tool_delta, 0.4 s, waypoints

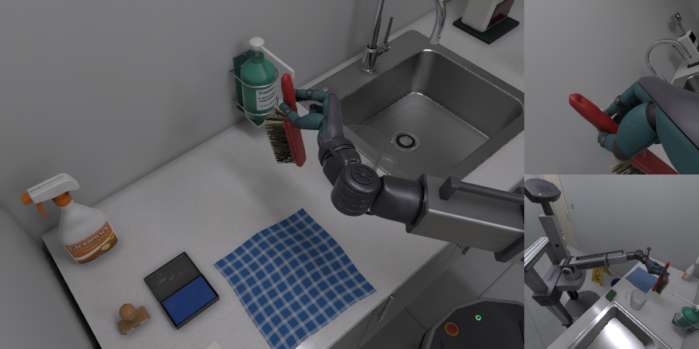R 38 589 626, -78 14 61, 58 -17 79, 16, tips 14 27 122, 24 59 122, 4 59 122, -8 28 64, -17 31 56. Camera 923, -3 80 61, 100 3 0

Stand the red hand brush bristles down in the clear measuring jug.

R531611380462509516485t503533485i498489496m501487493r500500499l500500500
